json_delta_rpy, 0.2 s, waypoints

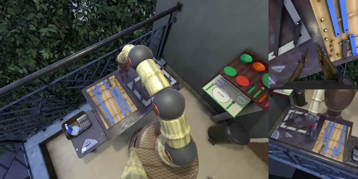R 614 355 713, 0 0 -100, -34 94 0, 28. Base. Camera 40 203 1682, 42 4 -90, 10 -99 0

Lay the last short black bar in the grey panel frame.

{"arm": {"position": {"x": -8.7, "y": 54.4, "z": 0.9}, "rotation": {"roll": 0.5, "pitch": -0.4, "yaw": 2.5}}, "base": {"forward": 0.1, "left": -0.1, "turn_left": 0.0}}
